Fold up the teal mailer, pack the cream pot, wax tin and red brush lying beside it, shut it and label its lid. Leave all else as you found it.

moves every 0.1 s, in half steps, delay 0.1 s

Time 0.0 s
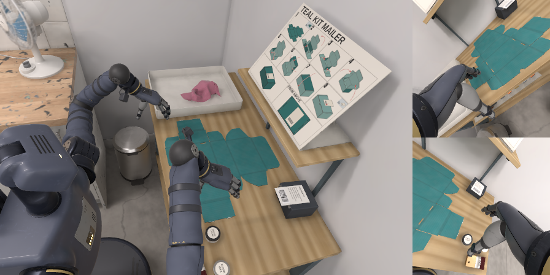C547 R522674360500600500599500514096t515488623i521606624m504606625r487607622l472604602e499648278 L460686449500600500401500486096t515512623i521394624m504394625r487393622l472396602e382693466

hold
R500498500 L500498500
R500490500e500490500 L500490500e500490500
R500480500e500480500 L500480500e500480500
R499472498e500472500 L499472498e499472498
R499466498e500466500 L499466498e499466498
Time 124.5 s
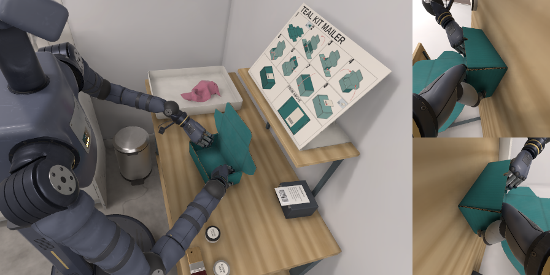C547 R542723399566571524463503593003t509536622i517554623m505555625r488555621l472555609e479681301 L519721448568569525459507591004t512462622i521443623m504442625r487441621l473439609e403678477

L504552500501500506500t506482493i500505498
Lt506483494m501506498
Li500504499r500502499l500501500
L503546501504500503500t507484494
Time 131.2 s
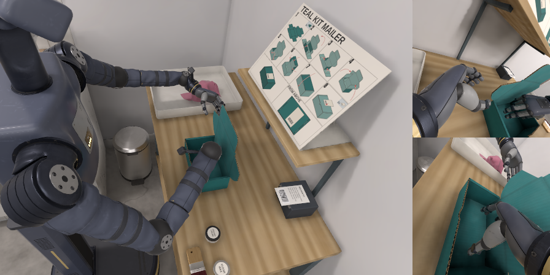C547 R518716416505600500505500600096t515488623i524604625m506606625r490540570l478538563e481682323 L525695474521534408402500478052t515487625i521420625m504420626r487419621l473417609e418668486

Rr500500498l500501497
Rr500500498l501500498
hold
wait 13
R499520498503502501500t500510501i500495500m500495500 L538500500
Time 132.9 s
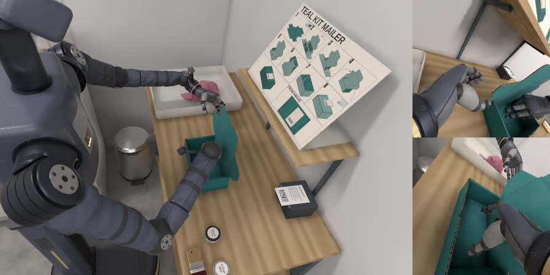C547 R518716416505600500505500600096t515488623i524604625m506606625r490540566l479539559e481682323 L525695474521534408402500478052t515487625i521420625m504420626r487419621l473417609e418668486

R499540498t500517501i500488500m500488500 L572500495
R501544497500502500500t500515501i500490500m500488500 L566498462500506500500e569492477
R502536499t500506500i500494498m500488500 L533500430500514500500e534498484
R498526501t500503500i500498499m500495500 L489500438497520499500
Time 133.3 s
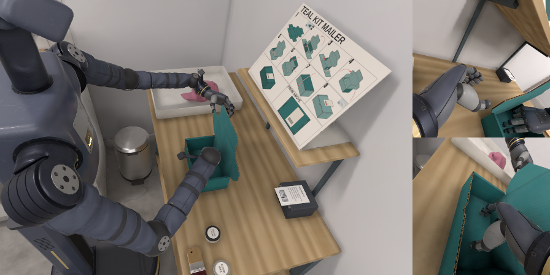C547 R519724416505600501507499600072t515504624i524591625m506592625r490540566l479539559e478683323 L537696466516534407401500483052t515487625i521420625m504420626r487419621l473417609e431667481

R496520500i500496500m500495500 L458498464492522498500
R498522501t500508500i500497500m500499500r500500499 L453500475490520498500
R500530500t500501500m500498500 L460502472491520500500
R501532497t501509500i500497500m500497500 L472504465491518500500
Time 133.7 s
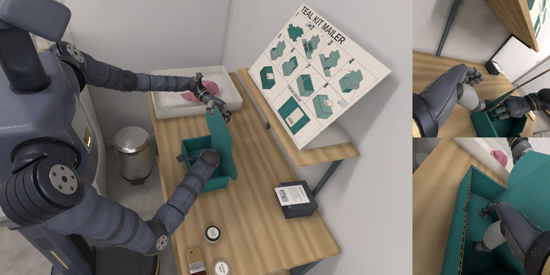C547 R518726417506600501507499600070t515502624i524587625m506588625r490540566l479539559e478683324 L527695459502528404400500498050t514485625i521420625m504420626r487419621l473417609e429668481

Rt500504500i500500501m500499500 L481506460491514500500t501502500
Rt501506501 L489506458489512501500t502505500
L495506457489510501500t502506500
Rt501507501 L505504459489508501500t503506500
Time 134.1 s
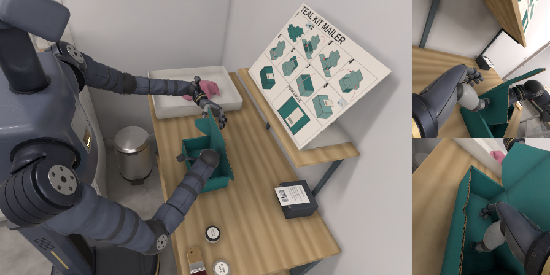C547 R518726417506600502507498600070t515502624i524586626m506587625r490540566l479539559e478683324 L523695451493522403400500507050t514485624i521420625m504420626r487419621l473417609e429671478

Rt501509501i500501500 L510504463492506502500t503505500
Rt501508501i500499500m500498500 L510502476t502503500
Rt501512501i500496500m500495500r500500498l500501498 L507504492498500501500
Rt501518500i500493500m500493499r500500497l500500497 Lt501500500
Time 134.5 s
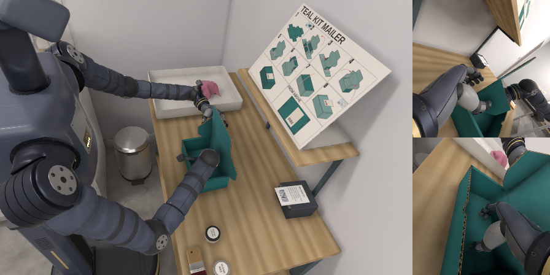C547 R518726417506600501507498600069t515502624i524587625m506585625r490540565l479539559e478683324 L524695445490518402401500510055t516490624i521420625m504420626r487419621l473417609e431672476

Rr500500497l501500497 Lt501499501
Rt501515500i500495500m500499500r500500497l501500498 Lt500500501i500504500m500505500r500504500l500503500
Rt501512500i500496500m500503500r500500497l501501498 L503502496t499499500i500512500m500512500r500512500l500511500
Rt500510500i500497500r500500497l500500498 L500502491t499500500i500512500m500512500r500512500l500511500
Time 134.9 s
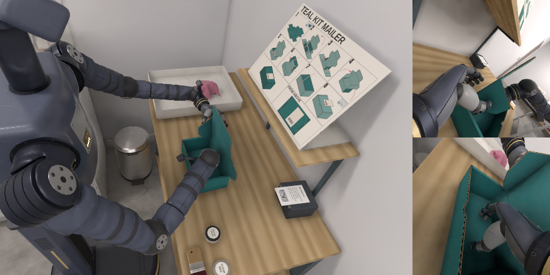C547 R518726417506600501507499600067t515502624i524587625m506582625r490540561l479540555e478683324 L524695445490518402401500510050t515490625i521425625m504425626r487424621l473422610e431672476

Rt500509500i500498500m500503500r500501498l500501498 L505502488i500512500m500513500r500512500l500510500
Rt500508501m500503501 L512502489t500497500i500499500m500499500r500504500
Rt500507501r499501501l500500501 L515504490t501491499i500499499m500497499
Ri500499501l500499502 L515504490m500496499
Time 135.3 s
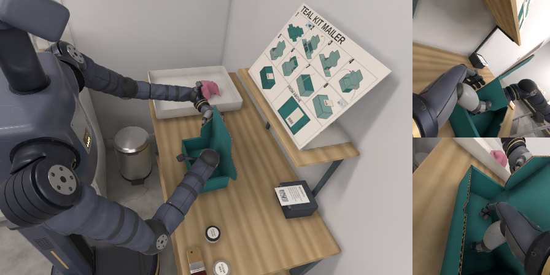C547 R518726417506600501507499600069t515502624i524587625m506585625r490541560l479540554e478683324 L524695443490518402401500510042t515488624i521431625m504431625r487434621l473431610e431673475

Rt500506501r500500502l500499503 L513504491t500490499i500503499m500503499r500503500l500503500
Rt500507500r500500502 L514502492i500503500
Rt501511500i500498500m500498499r500500501l500500501 L513504495t500494500i500503500r500503500l500503500
Rt501516500i500495500m500496499r500501498l500501498 L513504495t500494500i500503500m500503500r500503500l500503500
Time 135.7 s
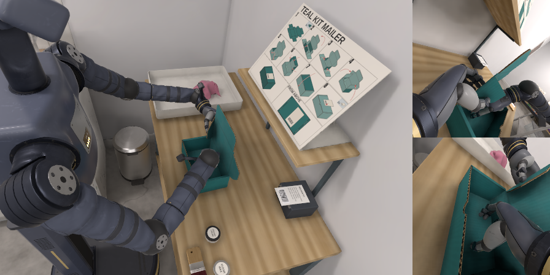C547 R518726417506600501507498600069t515502624i524587626m506585625r490541562l478539556e478683324 L526695441490518402401500510031t516480624i521435625m504434624r487437621l473434610e432673474

Rt501515501l501501498 L512504496t500493500i500504500m500503500r500503500l500503500
Rt501512500i500496500m500500501r500500497l501501498 L512502498t500492499i500504500m500504500r500503500l500503500
Rt501510500i500497500r500501498l500501498 L513504500t500491499i500505500m500504500r500503500l500503500
Rt501508500i500498500m500503500l500500499 L512504501t500490498i499506499m500504499r500503500l500504500
